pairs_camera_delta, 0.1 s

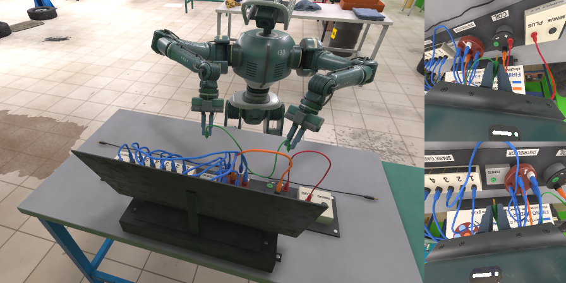R -19 -34 885, -4 98 20, 100 5 -4, 12. L 263 9 828, -36 88 31, 68 48 -55, 11. Base. Camera 779, 1 -76 -65

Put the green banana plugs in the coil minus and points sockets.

R: position x=-4 y=+48 z=+16 rotation rx=-6.4 ry=+0.6 rz=+1.4 grip=-12 | L: position x=-19 y=+34 z=+8 rotation rx=-4.5 ry=-4.0 rz=+2.6 grip=-11 | base forward=+0 left=+0 turn_left=+0.0
